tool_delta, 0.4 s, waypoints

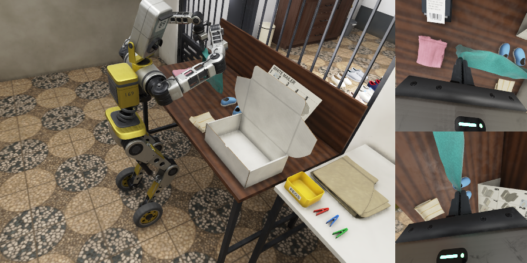R 196 763 1565, 25 96 14, 83 -29 47, 2. L 94 764 1745, 25 96 15, 49 0 -87, 2. Base. Camera 1824, 5 64 76, 100 -8 0

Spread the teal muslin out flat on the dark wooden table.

R500472522505500500499 L472500523499496500498 B500500500
